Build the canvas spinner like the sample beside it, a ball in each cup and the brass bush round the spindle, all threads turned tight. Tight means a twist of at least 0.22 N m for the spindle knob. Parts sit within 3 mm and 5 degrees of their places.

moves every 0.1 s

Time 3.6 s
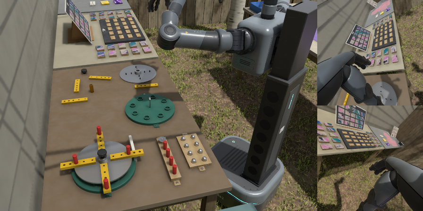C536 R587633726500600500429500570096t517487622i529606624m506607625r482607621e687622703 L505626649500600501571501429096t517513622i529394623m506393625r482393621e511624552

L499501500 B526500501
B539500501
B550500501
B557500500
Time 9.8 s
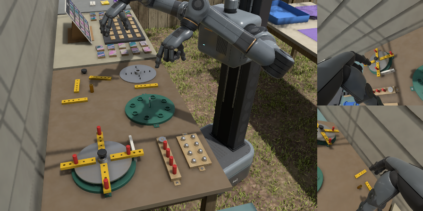C536 R449634593501600500419501442096t517487622i529606623m506607625r482607621e488622689 L512627500499600500581500558071t517513622i529396624m506456576r487460568e609624490

L519493484t500488502i499516499
L529497475t500486501i499513496
L536506469500499500500i499511489
L529524475500496500500i499511486
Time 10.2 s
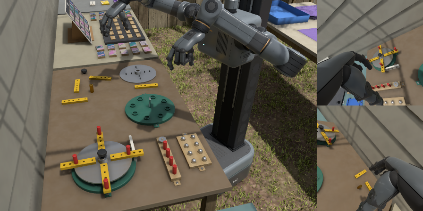C536 R449634593501600500419501441096t517487622i529606623m506607625r482607621e488622689 L524627490499600500581501559046t517498625i527415620m506456575r487460567e623623491

L515541486500493500500t500497495i499511489
L505551495500491499500t500492490i499510495
L501554499500489499500t500489485i499510499
L500554500500488500500t500490488i500505500
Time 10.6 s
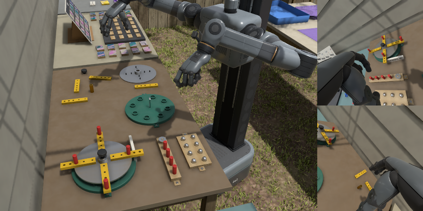C536 R449634593501600500419501441096t517487622i529606623m506607625r482607621e488622689 L528647486500600500572500569029t517488615i526429609m506456575r487460567e634626493

L500554500500487500500t500491493i500505500e503513499
L501555500500487500500t500490498
L500554500500488500500t500495499
L500554500500489500500t500497500
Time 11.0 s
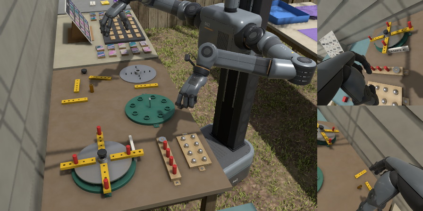C536 R449634593500600500419501441096t517487622i529606623m506607625r482607621e488621689 L528671486500600500558500581016t517478608i526434609m506456575r487460567e633634492

L500554500499491500500t500498500
L500555500499494500500t500497500
L500553500500497500500t500499499i500502499
L501545500t500499500i500499500e498517502
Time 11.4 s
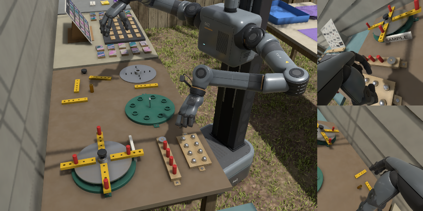C536 R449634593501600500419501441096t517487622i529606623m506607625r482607621e488621689 L528695486500600500550500587013t518475608i526435609m506456575r487460567e631646493

L501534500500499500500t500498500i500499500
L500518500
L500506501t500499500
hold
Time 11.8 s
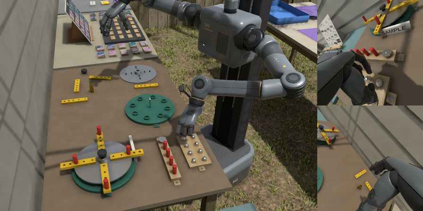C536 R449634593501600500419501442096t517487622i529606623m506607625r482607621e488622689 L528705486500600500549500587012t518474608i526434609m506456575r487460567e631650494

hold
L499507500
L497515501
L498517501
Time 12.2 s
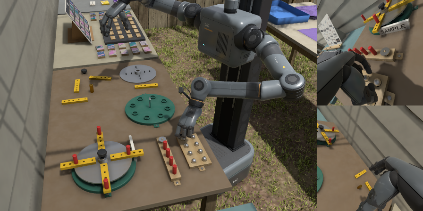C536 R449634593501600500419501441096t517487622i529606623m506607625r482607621e488622689 L527708487500600500549500587012t518474608i526434609m506456575r487460567e630652494

L499516500
L500512500
L500508500
hold
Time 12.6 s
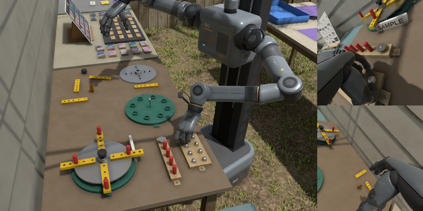C536 R449634593501600500419501441096t517487622i529606623m506607625r482607621e488622689 L527713487500600500549500587012t518474608i526434609m506456575r487460567e630654495

hold
hold
L500501501t500496500i500505500
L500502501500501500500
Lt500496500i500505500
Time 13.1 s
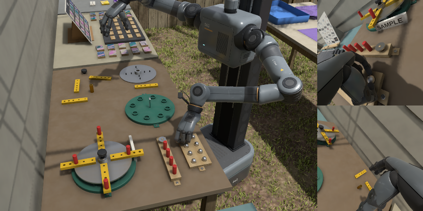C536 R449634593501600500419501441096t517487622i529606623m506607625r482607621e488622689 L527714487500600500549500587009t518472608i525436609m506456575r487460567e630655495

Li500505500
Lt500501499i500502499
Lt501498498i500504497m500500497r500500498
L501501500t501493497i500506496r500500497
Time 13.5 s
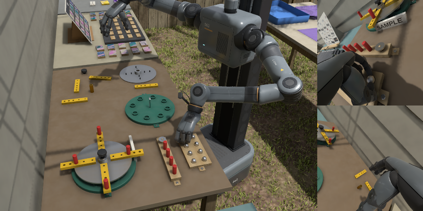C536 R449634593501600500419501441096t517487622i529606623m506607625r482607621e488622689 L527714487500600500550500587007t517471607i525440608m506456574r487460566e630655495

Lt501493497m500500497r500500497
Lt501492497i500507497m500500497r500500497
L500499500m500500497r500500497
L500495500i499508497m500500497r500500497
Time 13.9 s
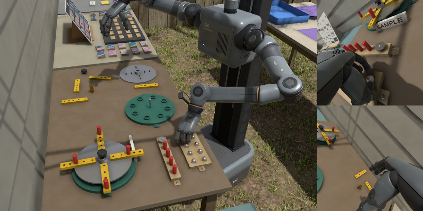C536 R449634593501600500419501441096t517487622i529606623m506607625r482607621e488622689 L527714487500600500550500587005t517470607i525440608m506456570r487459563e630655495

L500489500t501492498m500500497r500500497
L499479501m500500497
L498469502m500500497r500499497
L492462511500504500500e494484495
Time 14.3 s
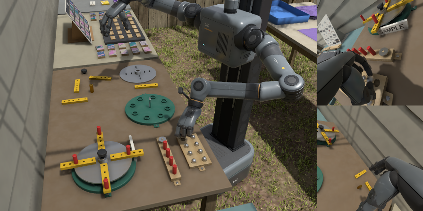C536 R449634593501600500419501441096t517487622i529606623m506607625r482607621e488622689 L527706487500600500550500587005t516469607i525440609m506456566r487459559e630651494

L485461522500509499500i499508495m500500497
L476472534500513499500m500499498r500499499
L470486543500517500500
L468495546500519500500
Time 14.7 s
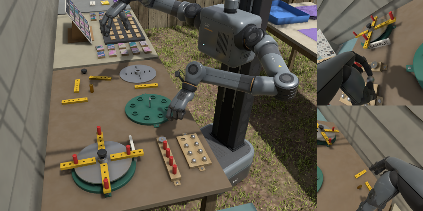C536 R449634593500600500419501442096t517487622i529606623m506607625r482607621e488622689 L518694501500600500565500576005t516469607i525440609m506455563r487458557e621651492

L467499546500521500500
L467500546501522500500e468508502
L468500547501523500500e468505503
L468500547501523501500e466506506
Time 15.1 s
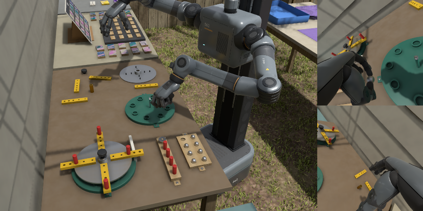C536 R449634593500600500419501441096t517487622i529606623m506607625r482607621e488622689 L503693522501600500587499550005t516469607i525440609m506455563r486458557e606655493

L468500547501522501500e465506508
L467500547500521501500e463504510
L467500547500520501500
L468501547501519500500
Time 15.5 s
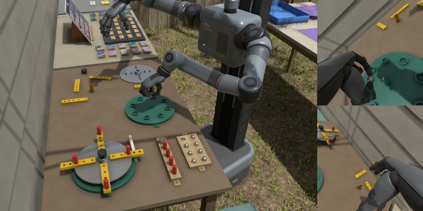C536 R449634593500600500419501441096t517487622i529606623m506607625r482607621e488622689 L489693543500600499598500520005t516469607i525440609m506455563r486458557e589657498

L469503546501516500500
L471512541501511501500
L476523534500506501500
L486526519500503501500t503493497
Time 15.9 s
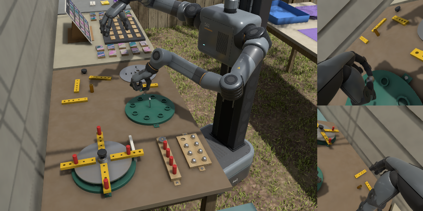C536 R449634594500600500419501442096t517487622i529606623m506607625r482607621e488622689 L477699562501600499600499501005t516469607i525440609m506455563r486458557e574660508

L496523506
L501515499
L501505499
hold
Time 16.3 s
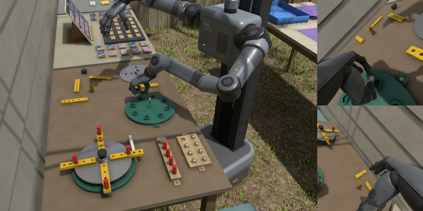C536 R449634593500600500419501441096t517487622i529606623m506607625r482607621e488622689 L476705563500600500600500500006t517470607i525440609m506455563r486458557e574663510

hold
L501508500e501500499
L502516500
L502515500
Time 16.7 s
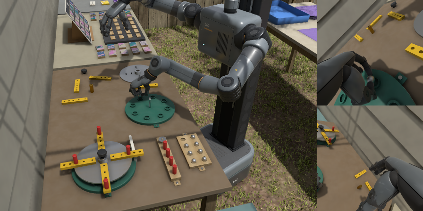C536 R449634593501600500419501441096t517487622i529606623m506607625r482607621e488622689 L476709563500600500600500501006t517470607i525440609m506455563r486458557e575663509

L501510500
L501505500
hold
L500500500
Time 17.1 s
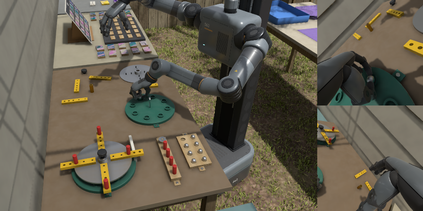C536 R449634593501600500419501441096t517487622i529606623m506607625r482607621e488622689 L476712563500600500600500500006t517470607i525440609m506455563r486458557e575665510

hold
Lt502494498i500507497
L500500500t501498499i500502499
Lt500501500i500499500
L500501500t500501500
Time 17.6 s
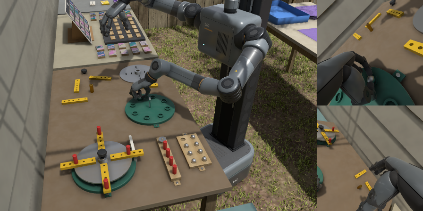C536 R449634593501600500419501441096t517487622i529606623m506607625r482607621e488622689 L476712563500600500600500500007t517471607i525439609m506455563r486458557e575665510

Lt500502500i500498500
Lt500503500i500497500
Lt500504500i500496500
L500500500t500504500i500495500
